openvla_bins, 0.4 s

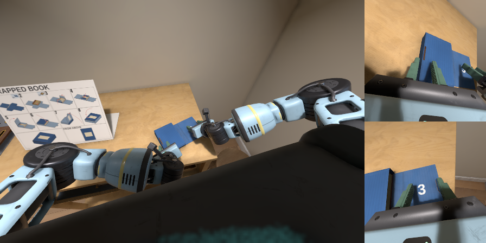R 64 20 673, -38 -13 91, 86 -41 30, 60. L -86 117 582, -26 -22 94, 85 -52 11, 30. Base. Camera 572, 0 -61 -79

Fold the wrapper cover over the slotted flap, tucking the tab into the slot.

147 116 130 124 121 133 140 128 128 128 128 128 128 69 128 128 128
